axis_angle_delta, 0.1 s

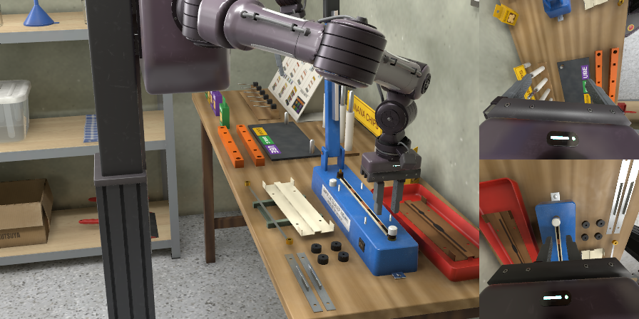R 427 -265 122, 0 3 -100, -100 0 0, 27. L 411 303 281, 19 -11 -98, -94 27 -22, 110. Base. Camera -105 -1372 726, 18 91 -38, 98 -20 -1

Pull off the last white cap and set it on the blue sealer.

right position: 0.3 -2.8 -0.5; rotation: -1.00 0.09 0.03 1.1
left position: 0.0 0.0 0.0
base: 0.0 0.0 0.0
